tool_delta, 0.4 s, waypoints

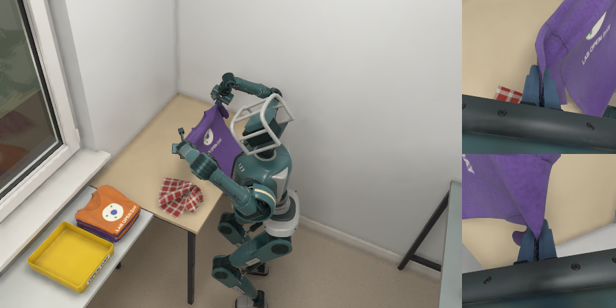R 29 1422 1797, -24 95 18, -87 -30 40, 3. L -123 1446 1473, -6 72 69, 100 6 3, 3. Base. Camera 1649, 5 70 71, 100 -7 0

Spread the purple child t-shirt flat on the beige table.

R502525532504500500503 L494477524500500500502 B500500500
